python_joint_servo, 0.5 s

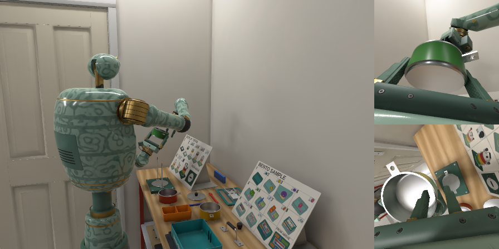R joints 71 9 -55 64 120 -120 -129, 520 -18 1176, -15 38 -91, 58 -71 -39, 32. L joints 20 9 -54 76 -113 -74 -41, 480 26 1181, 67 -17 72, 4 -96 -26, 107. Torso joints 508. Base. Camera -785 -1116 1539, 80 58 -17, 59 -81 0
right.servo_j([1.245, 0.161, -0.952, 1.110, 2.093, -2.100, -2.254])
right.gripper.move(0.032)
left.servo_j([0.357, 0.152, -0.944, 1.334, -1.971, -1.292, -0.710])
left.gripper.move(0.107)
torso.move(0.508)
base.move(0.000, 0.000, 0.000)

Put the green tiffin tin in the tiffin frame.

right.servo_j([1.233, 0.156, -0.953, 1.113, 2.076, -2.087, -2.260])
right.gripper.move(0.000)
left.gripper.move(0.097)
